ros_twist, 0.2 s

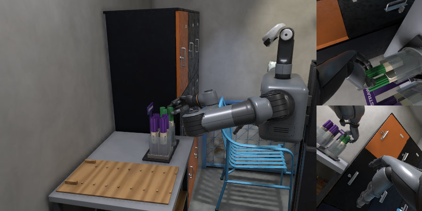R 292 -271 62, 78 1 -62, 62 0 78, 96, tips 17 -13 122, 29 106 123, 6 107 125, -18 107 121. L 570 -35 198, 76 53 -38, -57 82 -1, 32, tips 17 -22 124, 26 -71 125, 6 -70 125, -14 -43 57. Base. Camera 136 1256 663, 35 -89 -30, -93 -36 -4

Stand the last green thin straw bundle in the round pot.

right_twist: {linear: {x: 0.000, y: 0.000, z: 0.000}, angular: {x: 0.00, y: 0.00, z: 0.00}}
right_gripper: {position: 0.096}
right_thumb: {thumb_x: 0.000, thumb_y: 0.000, thumb_z: 0.000}
right_index: {index_x: 0.000, index_y: 0.000, index_z: 0.000}
right_middle: {middle_x: 0.000, middle_y: 0.000, middle_z: 0.000}
right_ring: {ring_x: 0.000, ring_y: 0.000, ring_z: 0.000}
left_twist: {linear: {x: 0.001, y: -0.001, z: 0.007}, angular: {x: 0.00, y: 0.00, z: 0.00}}
left_gripper: {position: 0.035}
left_thumb: {thumb_x: 0.000, thumb_y: 0.000, thumb_z: 0.000}
left_index: {index_x: 0.000, index_y: 0.000, index_z: 0.000}
left_middle: {middle_x: 0.000, middle_y: -0.008, middle_z: -0.001}
left_ring: {ring_x: 0.000, ring_y: 0.005, ring_z: 0.020}
cmd_vel: {linear: {x: 0.000, y: 0.000}, angular: {z: 0.00}}
